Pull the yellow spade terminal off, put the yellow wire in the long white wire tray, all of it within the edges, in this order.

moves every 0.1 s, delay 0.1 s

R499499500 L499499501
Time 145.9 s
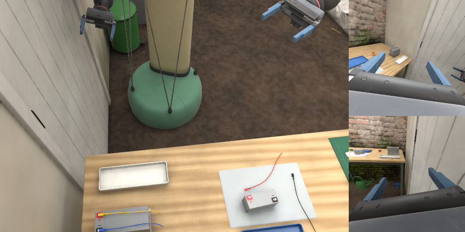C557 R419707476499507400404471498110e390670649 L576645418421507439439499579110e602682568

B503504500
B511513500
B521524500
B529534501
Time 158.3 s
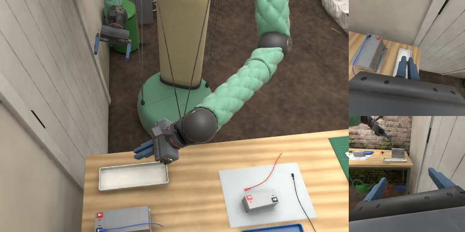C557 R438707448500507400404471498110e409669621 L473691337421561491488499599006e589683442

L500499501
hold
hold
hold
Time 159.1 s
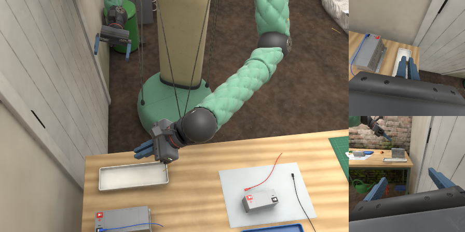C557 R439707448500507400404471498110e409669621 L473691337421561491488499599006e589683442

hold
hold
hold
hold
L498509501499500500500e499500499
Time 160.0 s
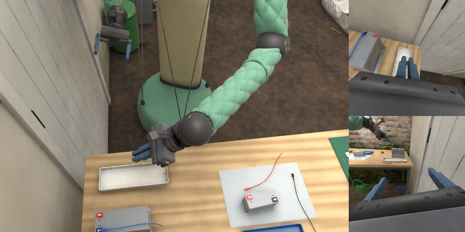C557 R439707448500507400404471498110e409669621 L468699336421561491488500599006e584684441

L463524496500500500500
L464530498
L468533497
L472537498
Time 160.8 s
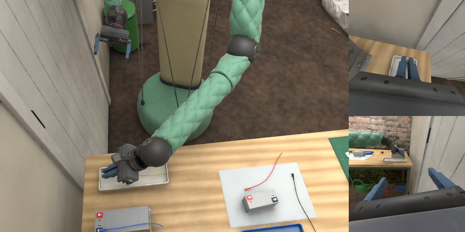C557 R438707448500507400404471498110e409669621 L442727333421561491489500599006e560686440

L496515500
L500506500
Le500498496
hold
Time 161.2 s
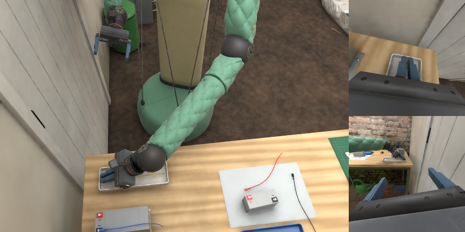C557 R438707448500507400404471498110e409669621 L440733333421561491489500599006e558686440

hold
hold
hold
L502499500
hold
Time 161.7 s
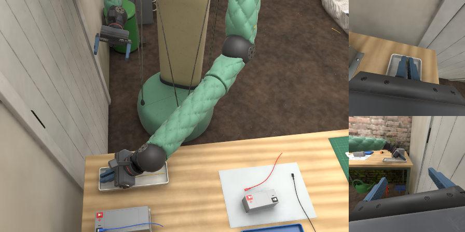C557 R438707448500507400404471498110e409669621 L440733333421561491489500599006e558686439

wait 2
L501498501500500500515
L502497501
L504490501
L509481501500499500509
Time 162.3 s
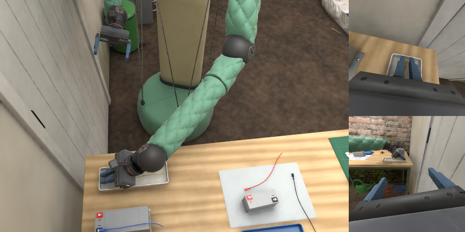C557 R438707448500507400404471498110e409669621 L441733333421561491489500599021e559686439

L520471503
L531465505500500501520
L542466506
L548471507500500500520
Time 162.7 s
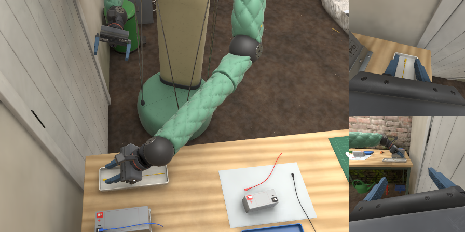C557 R438707448500507400404471498110e409669621 L450720334421561490488500599050e571687442

L552474507
L552478507500501501510e542495507
L551480506500501501500
L549483506
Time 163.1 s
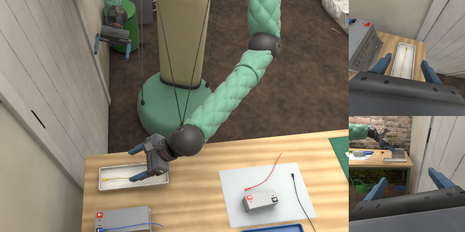C557 R438707448500507400404471498110e409670621 L472710337421560490488501599080e589685446

L541486506
L531490505
L517494503
hold
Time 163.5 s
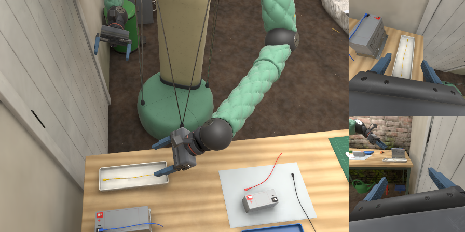C557 R439707448500507400404471498110e409670621 L488705338421560490488501599080e599684449

hold
hold
hold
hold
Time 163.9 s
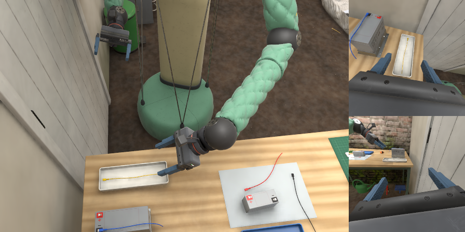C557 R439707448500507400404471498110e409670621 L488706338421560491488500599080e599684449

hold
L499499502
hold
hold
hold
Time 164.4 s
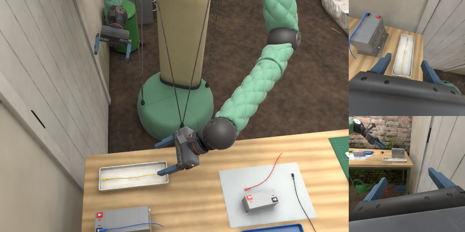C557 R439707448500507400404471498110e409670621 L488706339421560491488500599080e599684450

L500498501
hold
hold
hold
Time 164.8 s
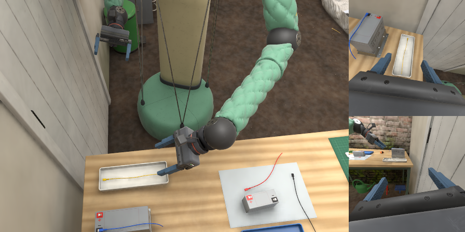C557 R439707448500507400404471498110e409670621 L488706339421560491488500599080e599684450

hold
R500499501
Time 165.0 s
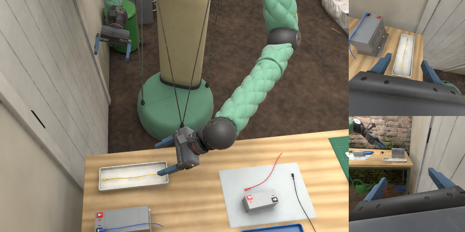C557 R439707448500507400404471498110e409670621 L488706339421560491488500599080e599684450

done
